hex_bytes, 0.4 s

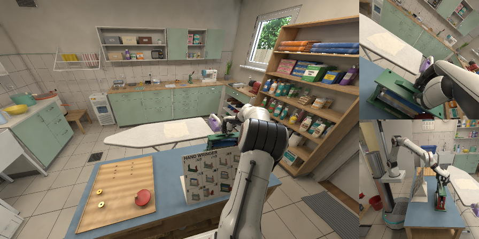R 361 587 739, 0 100 1, -11 -1 99, 8, tips 20 52 176, 34 81 179, 8 82 178, -15 61 79, -31 59 72. Base. Camera 816, 0 53 85, 100 0 0

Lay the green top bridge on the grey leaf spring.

8028078147CA7FE841FFF800800800800800800800800800800800800800800800800800800
